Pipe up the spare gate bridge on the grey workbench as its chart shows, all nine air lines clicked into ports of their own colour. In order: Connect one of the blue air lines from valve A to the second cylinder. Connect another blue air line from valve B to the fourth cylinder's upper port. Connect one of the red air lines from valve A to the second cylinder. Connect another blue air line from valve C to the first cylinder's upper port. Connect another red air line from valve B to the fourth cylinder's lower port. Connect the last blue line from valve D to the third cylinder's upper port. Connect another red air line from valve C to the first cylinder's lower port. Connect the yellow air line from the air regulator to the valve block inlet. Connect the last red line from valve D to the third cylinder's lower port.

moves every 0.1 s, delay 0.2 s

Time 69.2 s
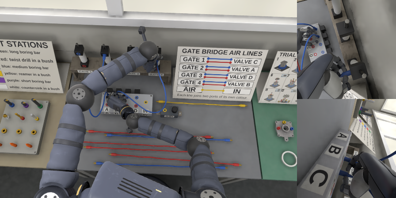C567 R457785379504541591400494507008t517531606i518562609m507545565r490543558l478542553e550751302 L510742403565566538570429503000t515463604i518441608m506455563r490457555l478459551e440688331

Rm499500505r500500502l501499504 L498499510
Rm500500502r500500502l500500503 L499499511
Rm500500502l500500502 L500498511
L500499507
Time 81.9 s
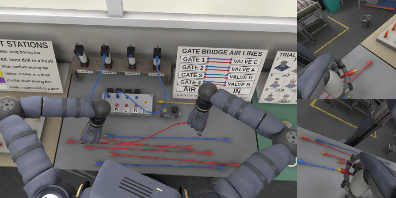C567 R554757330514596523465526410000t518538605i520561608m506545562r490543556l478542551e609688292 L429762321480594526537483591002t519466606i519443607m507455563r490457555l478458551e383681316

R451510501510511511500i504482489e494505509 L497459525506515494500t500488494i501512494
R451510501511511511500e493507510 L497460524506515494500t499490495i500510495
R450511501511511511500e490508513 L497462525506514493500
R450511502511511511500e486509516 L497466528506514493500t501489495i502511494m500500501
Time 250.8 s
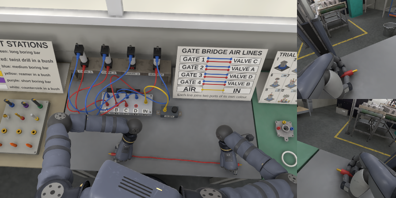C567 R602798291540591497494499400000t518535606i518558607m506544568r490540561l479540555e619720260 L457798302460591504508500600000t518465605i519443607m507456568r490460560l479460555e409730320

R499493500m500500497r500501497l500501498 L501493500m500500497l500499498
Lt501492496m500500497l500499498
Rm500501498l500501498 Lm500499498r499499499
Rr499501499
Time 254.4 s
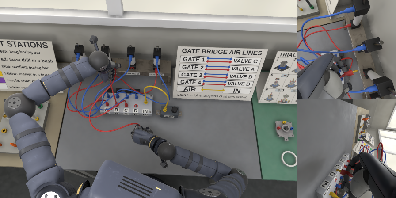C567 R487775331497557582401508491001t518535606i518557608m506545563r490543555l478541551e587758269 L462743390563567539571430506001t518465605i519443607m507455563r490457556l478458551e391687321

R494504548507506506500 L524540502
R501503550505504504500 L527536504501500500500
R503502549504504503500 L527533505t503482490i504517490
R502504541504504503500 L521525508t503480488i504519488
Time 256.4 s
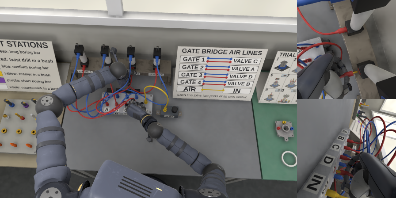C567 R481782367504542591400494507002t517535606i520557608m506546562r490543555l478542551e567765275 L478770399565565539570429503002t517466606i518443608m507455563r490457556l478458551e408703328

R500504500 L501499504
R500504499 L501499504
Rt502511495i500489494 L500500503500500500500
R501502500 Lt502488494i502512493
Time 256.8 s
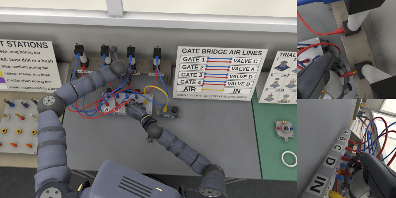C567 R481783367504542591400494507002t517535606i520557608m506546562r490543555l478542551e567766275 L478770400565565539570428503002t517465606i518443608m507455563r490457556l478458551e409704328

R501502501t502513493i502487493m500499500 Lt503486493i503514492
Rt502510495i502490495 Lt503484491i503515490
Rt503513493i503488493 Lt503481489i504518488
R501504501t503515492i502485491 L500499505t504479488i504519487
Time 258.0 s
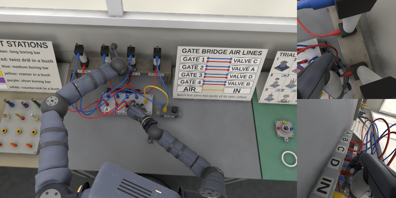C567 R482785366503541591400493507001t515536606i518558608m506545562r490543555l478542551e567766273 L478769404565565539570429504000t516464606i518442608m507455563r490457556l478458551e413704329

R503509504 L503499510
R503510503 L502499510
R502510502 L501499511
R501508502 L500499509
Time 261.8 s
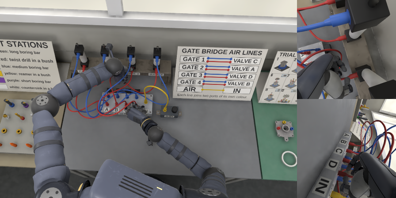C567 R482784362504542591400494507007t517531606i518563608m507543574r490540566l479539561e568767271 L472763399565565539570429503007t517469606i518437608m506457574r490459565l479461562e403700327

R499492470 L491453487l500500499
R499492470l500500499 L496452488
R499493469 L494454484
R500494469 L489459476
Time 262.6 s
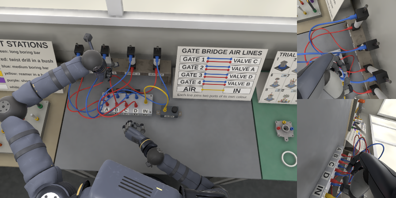C567 R481777336504542591400494507007t517531606i518563608m507543574r490540566l479539560e570771252 L460727383565565540570429503007t517469606i518437608m506457574r490460566l479461560e384684317

R504499473 L477484461
R504500476 L478484463
R504501480 L481487468
R503500484 L484490474
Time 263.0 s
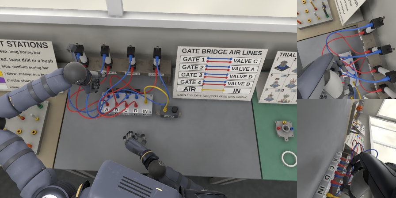C567 R483776323504542591400494507007t517531606i518563608m507543574r490540566l479539560e573770240 L449720365565565540570428503007t517469606i518437608m506457574r490460566l479461560e370680305

R502500489 L490494483
hold
L500500500
hold
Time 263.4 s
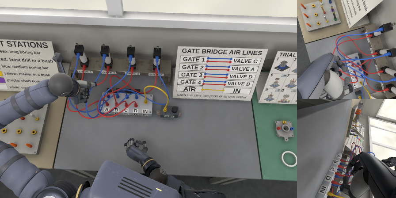C567 R484777315504542591400494507007t517531606i518563608m507543574r490540566l479539560e574769233 L442715353565565540570428503007t517469606i518437608m506457574r490460566l479461560e363681296

hold
hold
hold
hold
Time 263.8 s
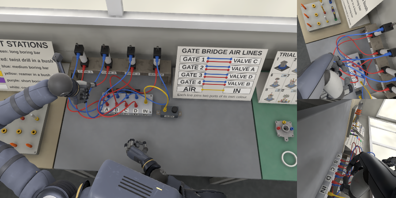C567 R484777316504542591400494507007t517531606i518563608m507543574r490540566l479539560e574769233 L442715354565565539570429503007t517469606i518437608m506457574r490460566l479461560e363681296

hold
hold
hold
hold
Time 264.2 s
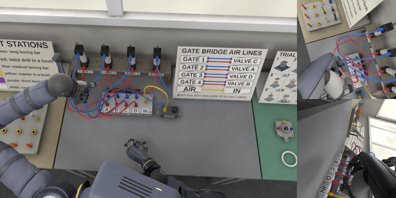C567 R484777315504542591400494507007t517531606i518563608m507543574r490540566l479539560e574769233 L442715353565565539570429503007t517469606i518437608m506457574r490460566l479461560e363681296

hold
hold
hold
hold
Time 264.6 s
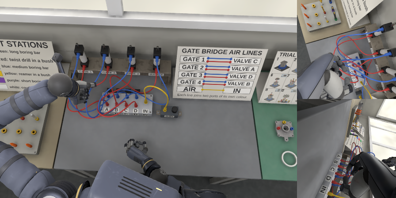C567 R484777315504542591400494507007t517531606i518563608m507543574r490540566l479539560e574769233 L442715353565565539570428503007t517469606i518437608m506457574r490460566l479461560e363681296

done
